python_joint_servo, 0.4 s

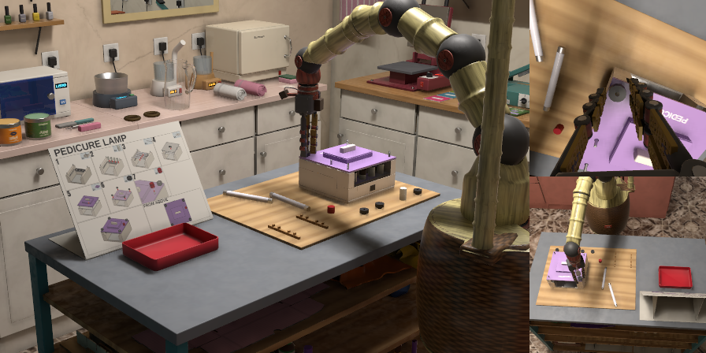R joints 15 38 21 61 0 60 149, 744 -193 140, 1 0 -100, 27 -96 0, 35. Torso joints 264. Base. Camera -692 1731 844, 61 -73 -31, -77 -64 0
arm.servo_j([0.266, 0.665, 0.363, 1.060, 0.002, 1.039, 2.596])
arm.gripper.move(0.035)
torso.move(0.264)
base.move(0.000, 0.000, 0.000)

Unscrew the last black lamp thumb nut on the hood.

arm.servo_j([0.267, 0.666, 0.366, 1.062, 0.002, 1.033, 2.595])
